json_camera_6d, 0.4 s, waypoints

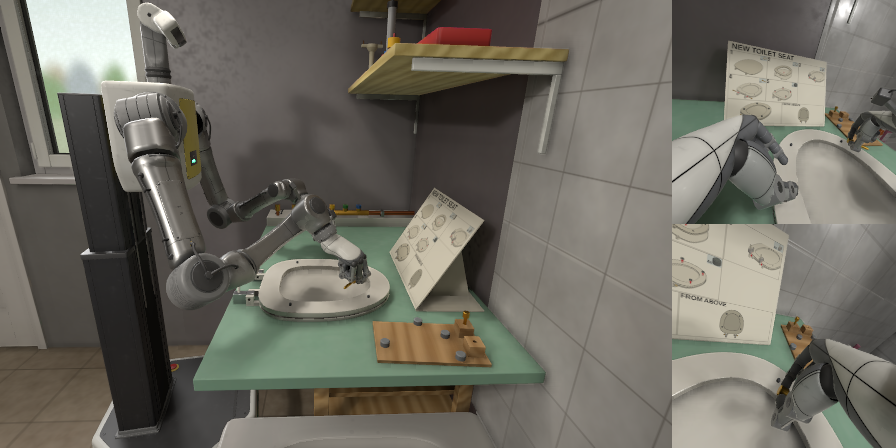R 50 162 947, 11 90 42, 81 16 -56, 1, tips 18 39 122, 19 64 123, 7 48 68, -11 47 60. L -47 43 1161, 3 89 -46, -100 -1 -7, 16, tips 15 -28 135, 16 -73 136, 7 -47 80, -11 -43 72. Base. Camera 1281, 2 -95 -30
{"right": {"position": [0.050, 0.162, 0.947], "rotation": [0.571, -0.400, 0.717, 0.814, 0.158, -0.559], "gripper": 0.001, "thumb": [0.018, 0.039, 0.122], "index": [0.019, 0.064, 0.123], "middle": [0.007, 0.048, 0.068], "ring": [-0.011, 0.047, 0.060]}, "left": {"position": [-0.047, 0.043, 1.161], "rotation": [0.062, -0.465, -0.883, -0.998, -0.006, -0.067], "gripper": 0.016, "thumb": [0.015, -0.028, 0.135], "index": [0.016, -0.073, 0.136], "middle": [0.007, -0.047, 0.080], "ring": [-0.011, -0.043, 0.072]}, "base": [0.000, 0.000, 0.000]}

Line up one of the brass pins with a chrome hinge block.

{"right": {"position": [0.002, 0.162, 1.005], "rotation": [0.321, -0.469, 0.823, 0.944, 0.091, -0.317], "gripper": 0.000, "thumb": [0.019, 0.051, 0.117], "index": [0.021, 0.052, 0.118], "middle": [0.007, 0.048, 0.068], "ring": [-0.011, 0.047, 0.060]}, "left": {"position": [-0.047, 0.043, 1.161], "rotation": [0.062, -0.465, -0.883, -0.998, -0.006, -0.067], "gripper": 0.015, "thumb": [0.015, -0.028, 0.135], "index": [0.016, -0.073, 0.136], "middle": [0.007, -0.047, 0.080], "ring": [-0.011, -0.044, 0.071]}, "base": [0.000, 0.000, 0.000]}
